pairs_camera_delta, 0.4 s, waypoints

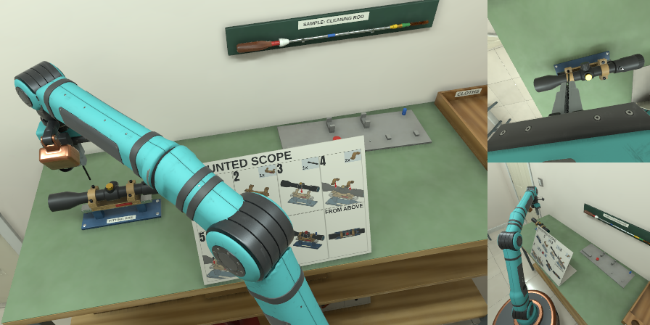R -410 -6 1020, 7 69 72, 99 -14 4, 4. Base. Camera 1757, -7 -69 -72

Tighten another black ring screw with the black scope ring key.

position x=+0 y=+1 z=+1 rotation rx=-0.1 ry=-0.8 rz=-0.9 grip=+1 | base forward=+0 left=+0 turn_left=+0.0
